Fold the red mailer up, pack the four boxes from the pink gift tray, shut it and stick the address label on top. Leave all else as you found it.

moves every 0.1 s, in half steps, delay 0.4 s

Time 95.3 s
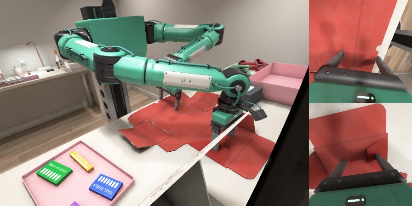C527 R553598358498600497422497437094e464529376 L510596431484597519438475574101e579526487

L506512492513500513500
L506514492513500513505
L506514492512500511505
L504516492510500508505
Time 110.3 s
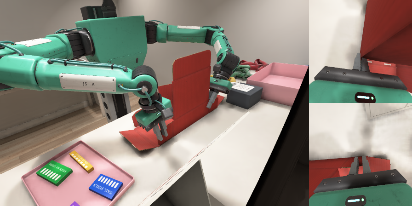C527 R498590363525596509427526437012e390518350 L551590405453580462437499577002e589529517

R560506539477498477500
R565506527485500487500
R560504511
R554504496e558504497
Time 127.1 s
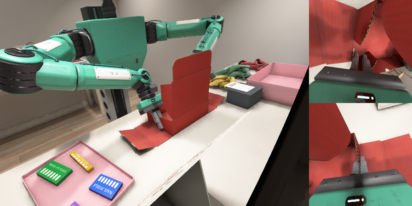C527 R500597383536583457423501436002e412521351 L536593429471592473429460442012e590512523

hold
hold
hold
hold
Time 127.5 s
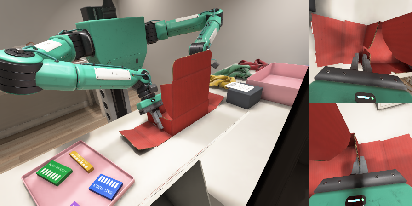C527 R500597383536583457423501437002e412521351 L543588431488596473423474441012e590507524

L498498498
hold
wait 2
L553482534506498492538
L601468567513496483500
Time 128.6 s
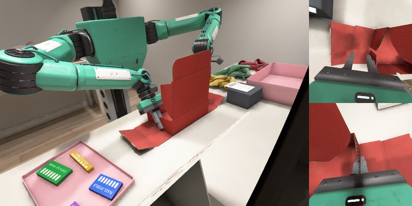C527 R500597383536583457423501436002e412521351 L556584439496597478423483439050e590504536

L496558500496502504500
L488536493494502506500
L481508487494500508500
L479476485491502512500
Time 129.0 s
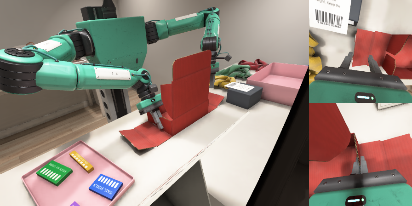C527 R500597383536583457423501437002e412521351 L565589446499598482422488438050e590506540

L476458489487502515500e497494522
L470466493485504517500
L468486499485504517500
L470516503485504519500
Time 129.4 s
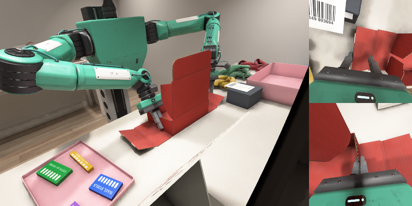C527 R500597383536583458423501436002e412521351 L563595444494597478423482439052e590509541

L472538505485502517500
L484530503491500512500
L486520497
hold
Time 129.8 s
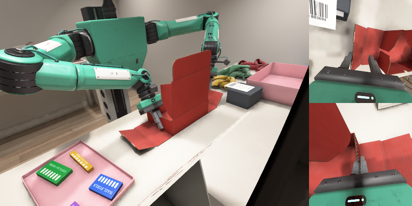C527 R500597383536583458423501436002e412521351 L558589443482593468424467444051e589511547

hold
L498498500
hold
hold
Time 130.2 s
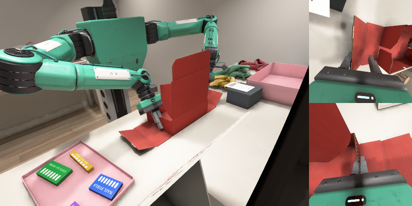C527 R500597383536583458423501436002e412521351 L555594444476590464426459446050e589515549

L498500498500500500460
L498500498500500500460
L498500500500500500460
hold
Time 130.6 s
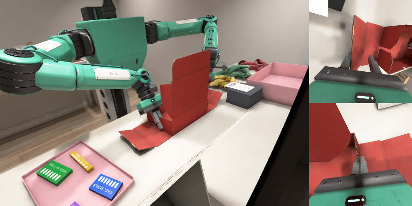C527 R500597383536583458423501436002e412521351 L555594444476590464427458446050e589515549

hold
hold
hold
hold
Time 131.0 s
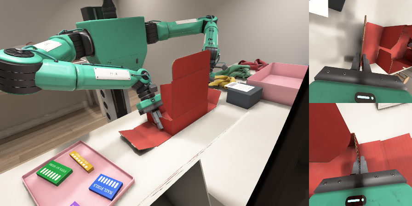C527 R500597383536583458423501436002e412521351 L555594443475590463427458446003e589515549

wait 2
L502498502
L500488500504504490500
L498476498511502484500
L492462494515500479500
L486454489519500473500e501448434
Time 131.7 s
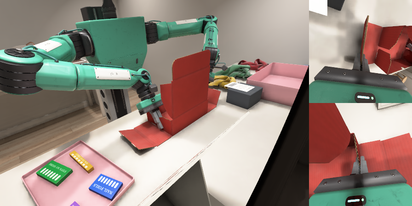C527 R500597383536583458423501436002e412521351 L555594443475589463428457446003e589515549

L477448481523498469500
L471448475523498467500
L463454470524498465500
L459462466523498467500
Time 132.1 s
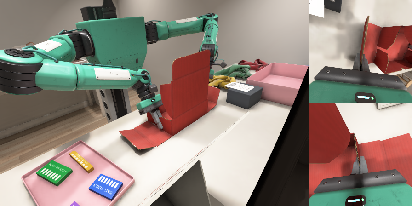C527 R500597383536583458423501436002e412521351 L553589443484594471425469441003e590508540

L457470466521496469500e462446372
L461478468517496473500
L475488479
L488496491500500494500
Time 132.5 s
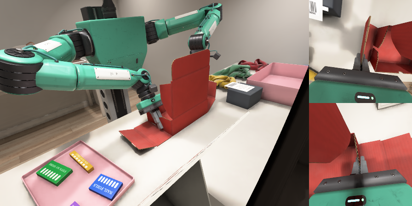C527 R500597383536583458423501436002e413521351 L547579438507599490423499436002e587495516

L498500500496500498500
hold
L500498500496500498540
L498498498496500498540
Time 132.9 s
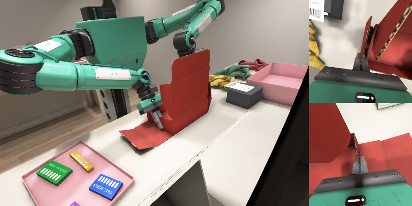C527 R500597383536583458423501436002e413521351 L541575432521598502425517436002e581489501

L498498498498500498535
hold
hold
L500500500
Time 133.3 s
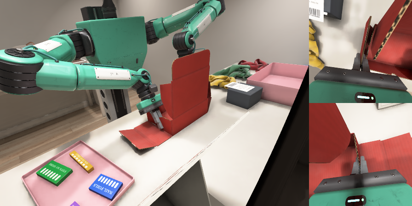C527 R500597383536583458423501436002e412521351 L541575432521598501425517436026e581489501

L500496500498500500500
L502470502494500506500
L508446506489502512500
L517446513483504521500
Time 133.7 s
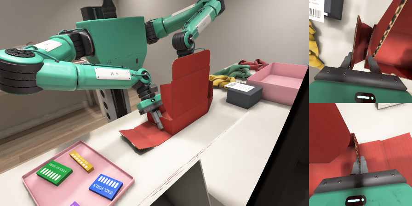C527 R500597383536583458423501437002e413521351 L541575432522598501425517436050e581489501

L529462519475506527500e531518621
L553482530462508534500e529540663
L570494537452510538500e521568697
L582506542453512532500e504582686
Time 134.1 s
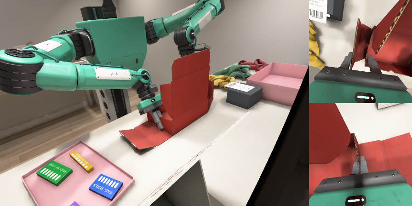C527 R500597383536583458423501437002e413521351 L542568433516599495424509436050e584488513

L586518540455510522500
L581544528461510512500
L573570515466508504500
L537582488472506501500
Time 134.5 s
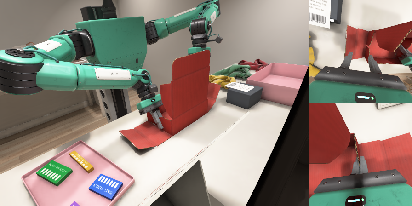C527 R500597383536583458423501436002e412521351 L554564440491594467422472444050e588501549

L498580462476506501500e509528478
L469566441484506503500
L459548432490506506500
L453520426492506510500
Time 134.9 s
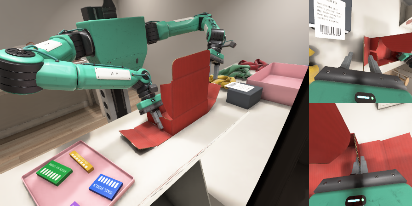C527 R500597383536583458423501437002e412522351 L571575445481580444422453459050e585514567

L449490426489506512500
L445474434492506510500e511500436
Re506516502 L440474443496504506500e509488436
L432478455498502504500e506484444
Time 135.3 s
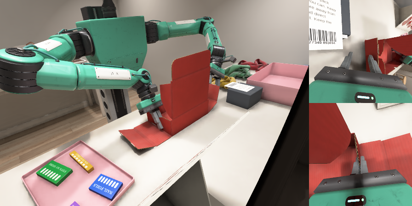C527 R500597383535583457422501437002e413521351 L565588434475573436422446468050e588518554

L423482467e504480446
L431488477504498496500
L435498477513496487500
L451512480527488469500
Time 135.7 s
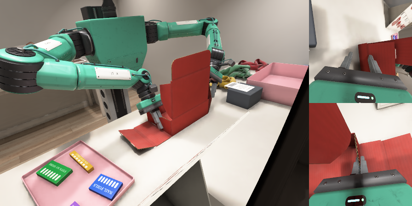C527 R500597383535583457422501437002e412521351 L554583421468567433425439474049e590517542

L467520481540478454500
L481530479542472448500
L487544481540472450500e469468344
L495564488534478461500e468486366
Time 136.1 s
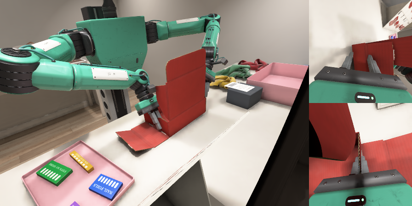C527 R499597383537583458423502436008e410521351 L546581418476572435423445467046e590509532

R500504496500500500500 L500502494500500500500
L502504494498504506500
R506504500 L502502492
L490502496504500494497
